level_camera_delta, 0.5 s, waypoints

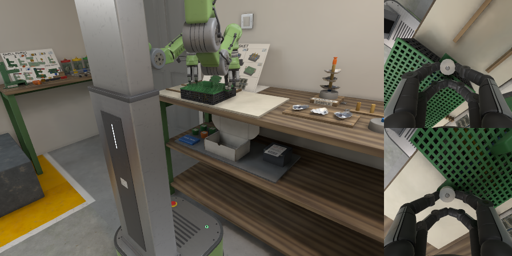R 189 294 1187, 0 100 0, -10 0 99, 21, tips 18 -20 146, 18 18 145, -18 5 141, -18 -5 141. L -8 291 1362, 0 100 0, 9 0 100, 21, tips 18 17 146, 18 -20 146, -18 -5 141, -18 5 141. Base. Camera 1180, -2 40 92, 100 6 0

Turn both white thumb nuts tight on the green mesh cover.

R497500488500580500485t500529486i499460476m500476485r500524485 L495500489500578500485t501472485i499541477m500526483r500474483 B500500500
